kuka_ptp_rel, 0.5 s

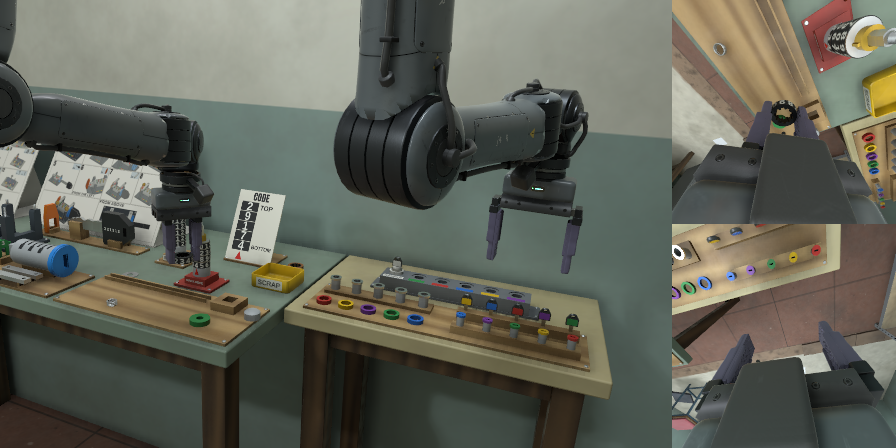R joints -4 -2 16 103 -2 -98 -14, 394 -345 993, 0 0 -100, 0 -100 0, 94. L joints -18 -3 -5 102 31 -82 28, 310 239 907, 1 0 -100, 82 -57 0, 34. Torso joints 678. Base. Camera -416 -399 1244, 87 40 -27, 43 -90 5

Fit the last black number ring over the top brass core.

L: PTP_REL {A1 12.74, A2 4.64, A3 1.14, A4 -3.28, A5 0.81, A6 -11.23, A7 2.20}
L: GRIP(24.5)
